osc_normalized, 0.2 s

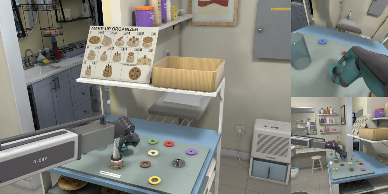R 777 -28 52, 2 43 -90, 99 -10 -2, 19, tips 15 17 122, 16 70 123, 7 32 75, -8 29 69, -17 30 59. Base. Camera -277 -718 775, 83 44 -35, 46 -89 -4

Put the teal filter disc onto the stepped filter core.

[-0.043, -0.012, 0.215, 0.007, 0.018, -0.028, 0.92, 0.007, 0.000, 0.000, 0.000, 0.000, 0.000, 0.000, 0.002, -0.015, 0.001, 0.002, -0.013, -0.002, 0.006, -0.012, 0.000, 0.000, 0.000]
